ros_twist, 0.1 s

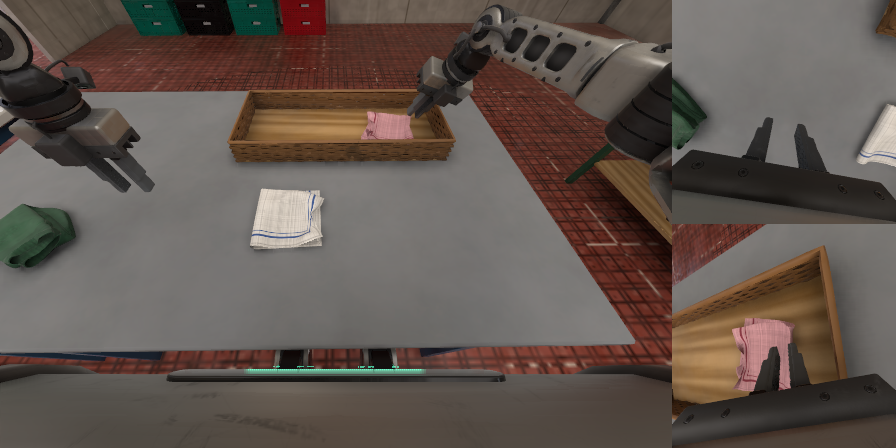R 677 -205 855, 36 33 -87, 7 -94 -33, 13. L 386 351 889, 0 0 -100, 2 -100 0, 32. Base. Head 0 56. Camera 111 0 1172, 56 0 -83, 0 -100 0

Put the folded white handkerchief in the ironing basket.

right_twist: {linear: {x: -0.081, y: -0.018, z: 0.189}, angular: {x: -0.24, y: 0.23, z: 0.00}}
right_gripper: {position: 0.013}
left_twist: {linear: {x: 0.013, y: -0.131, z: -0.022}, angular: {x: 0.00, y: 0.00, z: 0.00}}
left_gripper: {position: 0.032}
cmd_vel: {linear: {x: 0.000, y: 0.000}, angular: {z: 0.00}}
head: {pan: 0.00, tilt: 0.00}
